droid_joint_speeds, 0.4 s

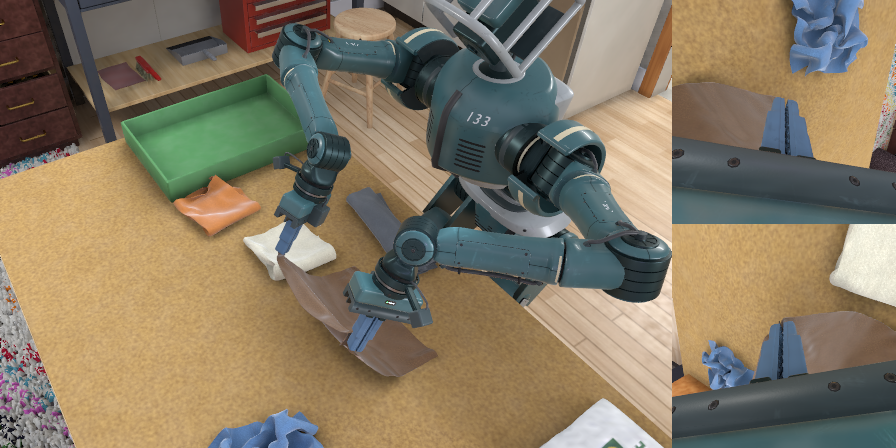R joints 110 8 -103 88 -97 77 143, 529 27 157, 46 -1 -89, -78 -47 -40, 2. L joints 120 59 -115 108 -96 68 120, 527 283 159, 46 -1 -89, 83 -35 43, 2. Torso joints 279. Base. Camera 871 787 999, -37 -62 -69, -86 51 1

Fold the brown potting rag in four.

[-0.13, -0.10, -0.03, -0.40, -0.03, -0.10, -0.28, 0.96, -0.18, -0.22, 0.03, -0.38, 0.01, -0.14, -0.11, 0.97, 0.000, 0.000, 0.000, 0.000]
